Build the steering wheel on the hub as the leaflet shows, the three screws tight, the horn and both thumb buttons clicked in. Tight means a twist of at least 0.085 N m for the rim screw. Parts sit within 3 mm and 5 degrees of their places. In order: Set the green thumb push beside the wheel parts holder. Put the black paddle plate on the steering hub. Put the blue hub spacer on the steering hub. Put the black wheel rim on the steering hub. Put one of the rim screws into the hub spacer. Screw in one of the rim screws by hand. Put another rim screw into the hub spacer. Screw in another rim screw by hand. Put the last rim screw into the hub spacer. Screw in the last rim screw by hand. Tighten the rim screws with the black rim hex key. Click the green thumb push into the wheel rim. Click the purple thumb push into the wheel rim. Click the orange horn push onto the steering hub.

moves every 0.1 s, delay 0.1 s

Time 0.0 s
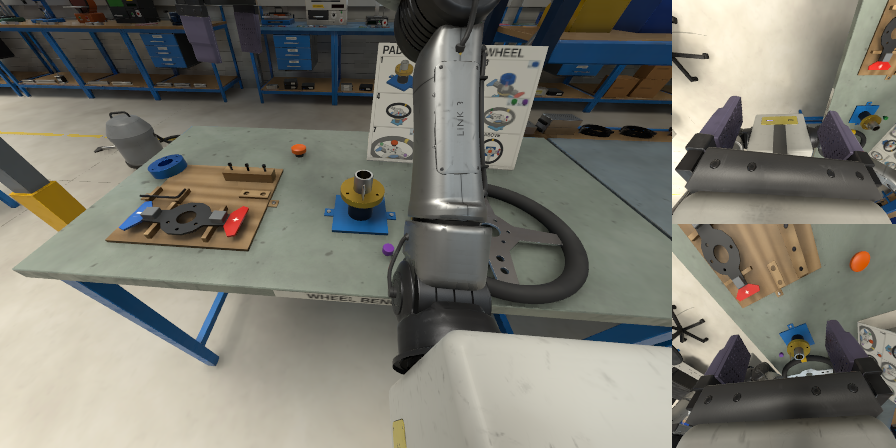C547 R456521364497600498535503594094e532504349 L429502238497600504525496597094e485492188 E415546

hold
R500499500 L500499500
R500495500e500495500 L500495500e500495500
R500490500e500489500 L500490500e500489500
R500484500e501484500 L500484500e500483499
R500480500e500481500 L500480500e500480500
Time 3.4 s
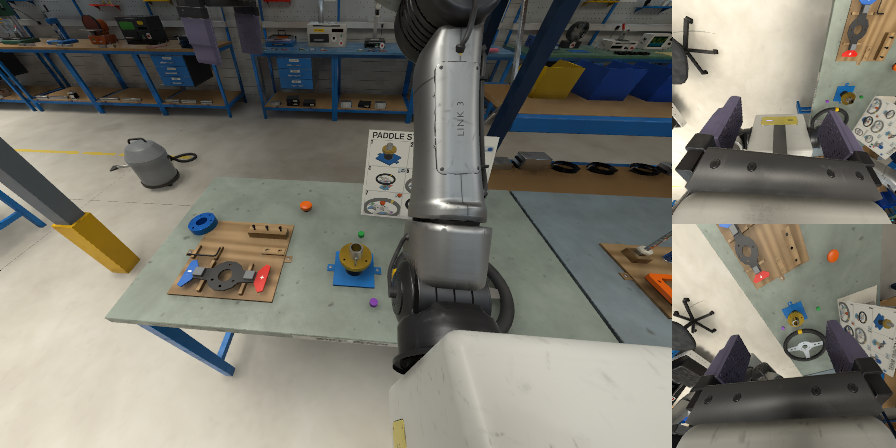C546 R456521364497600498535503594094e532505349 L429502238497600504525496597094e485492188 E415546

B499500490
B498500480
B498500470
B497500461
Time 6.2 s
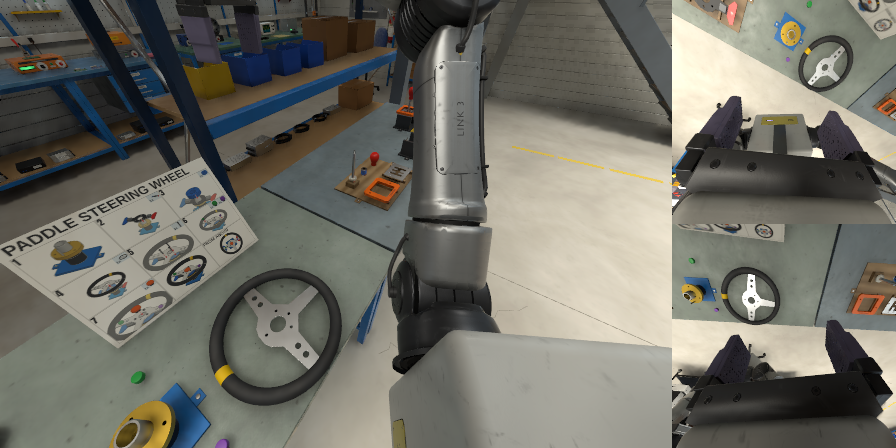C546 R456521364497600498535503594094e532504349 L429502238498600504525497597094e484492188 E415546

hold
hold
hold
hold
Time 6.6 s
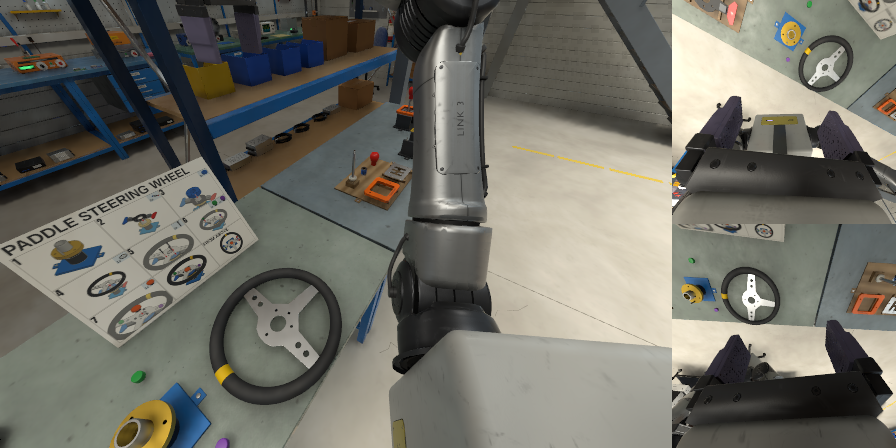C547 R456521364497600498535503594094e532504349 L429502238497600504525496597094e484492188 E415546

hold
R501501501
R503502504499500502500
R505503507498500503500
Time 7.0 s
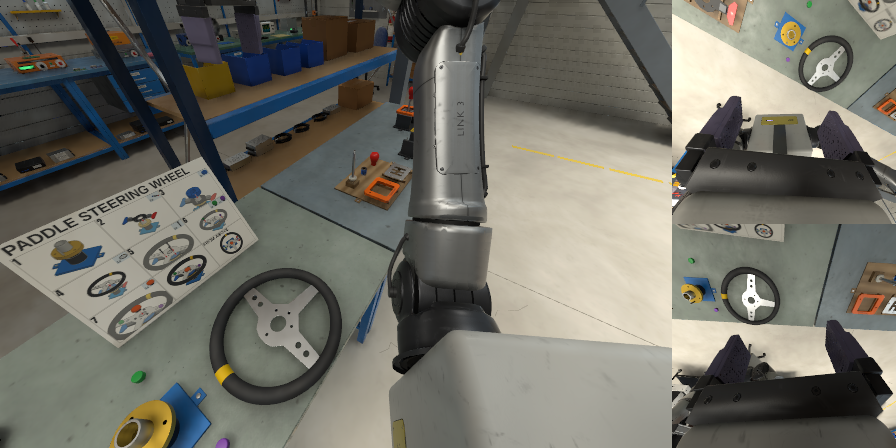C547 R457521364497600498535503594094e532504349 L429502238497600504525496597094e485492188 E415546

R507504509498500505500
R508505511497499506500
R509507513497499507500
R509510514496499508500
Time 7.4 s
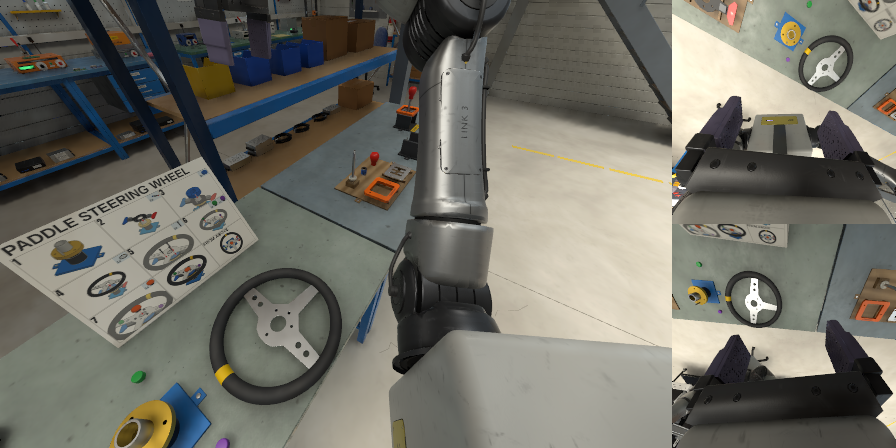C547 R459523368489599494533509594094e537508353 L429502238498600504525496597094e485492188 E415546

R509512514496498510500
R509514515495498511500
R507516514494497512500
R504518511494496513500
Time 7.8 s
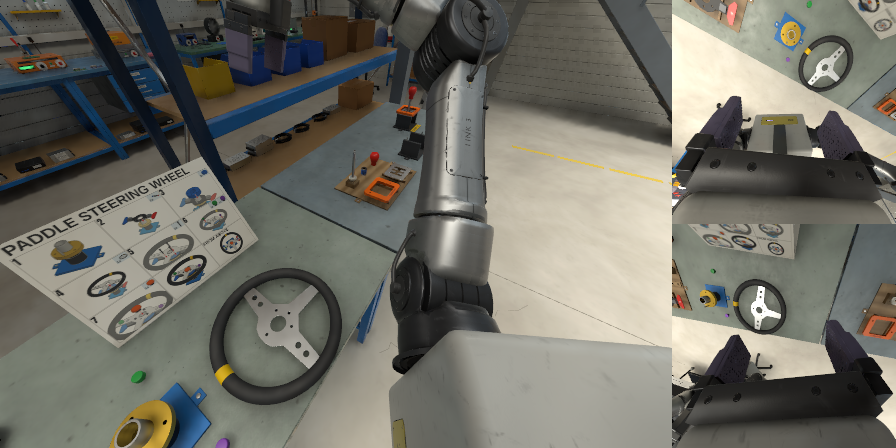C547 R463528375475596487529520594094e545517361 L429502238498600504525496597094e485492188 E415546

R500519508494495514500e516535519
R496519505494494515500e512538519
R491519501494493516500
R486520496494493516500
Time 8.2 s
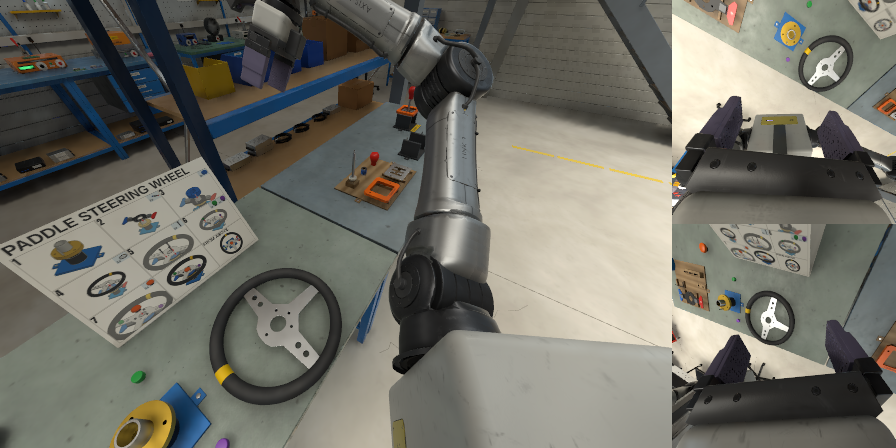C546 R463536378457587477516533593094e552533369 L429502238498600504525496597094e485492188 E415546

R481520491495493516500e495548519
R476522487495493514500e486550518
R469527481496493512500e480547515
R463534476497495508500e474543512
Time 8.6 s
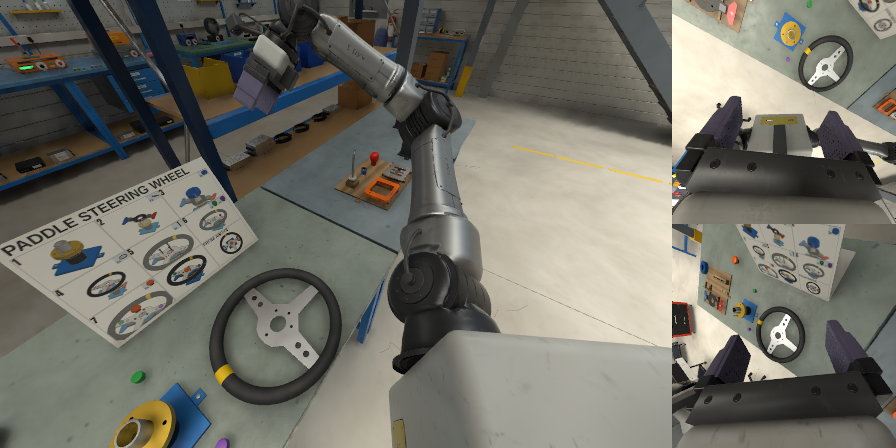C546 R454545373442574465498542591094e550552377 L429502238498600504525496597094e485492188 E415546

R456543470499497503500e465542510
R452550464501498499500e459537506
R453552458503499497500e457531503 Le500500499
R457548454505499497500e458524500
